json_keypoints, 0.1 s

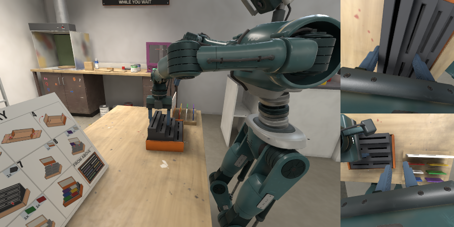R 382 -163 239, 29 4 -96, 16 -99 1, 26. L 454 -22 79, 0 1 -100, -100 2 0, 69. Base. Camera 372 702 399, 4 -93 -36, -100 -5 2
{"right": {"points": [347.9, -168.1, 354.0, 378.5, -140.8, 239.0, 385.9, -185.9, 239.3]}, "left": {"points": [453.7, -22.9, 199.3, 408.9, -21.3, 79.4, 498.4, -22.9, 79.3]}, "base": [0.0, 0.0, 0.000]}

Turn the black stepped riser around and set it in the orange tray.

{"right": {"points": [349.2, -168.9, 352.7, 380.0, -142.5, 237.5, 385.9, -187.9, 237.8]}, "left": {"points": [454.7, -21.8, 198.4, 414.7, -21.0, 78.6, 493.1, -22.4, 78.1]}, "base": [0.1, 0.1, 0.000]}
